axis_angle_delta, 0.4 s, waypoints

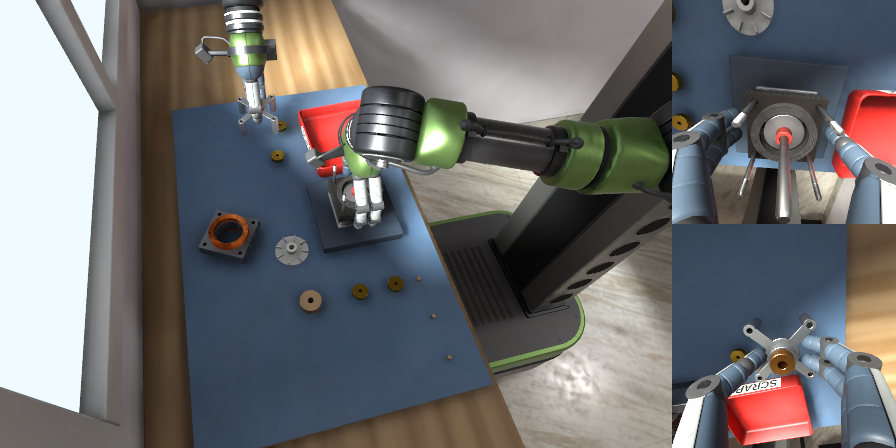R 604 -230 80, 0 0 -100, -9 -100 0, 37, tips 0 -27 145, 12 27 146, -12 27 146. L 471 1 71, -1 0 -100, 0 -100 0, 92, tips 0 55 145, 12 -54 147, -12 -54 147. Base. Camera 630 395 637, -16 -51 -84, -97 24 4

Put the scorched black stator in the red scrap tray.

right position: 0.0 0.0 0.0; gripper: 2.2; thumb: 0.0 1.0 -0.3; index: 0.0 -0.8 -0.2; middle: 0.0 -0.8 -0.2
left position: 0.0 0.0 -0.2; rotation: -0.46 -0.89 0.02 0.1; gripper: 8.2; thumb: 0.0 -0.5 0.0; index: 0.0 0.4 0.0; middle: 0.0 0.4 0.0
base: 0.0 0.0 0.0
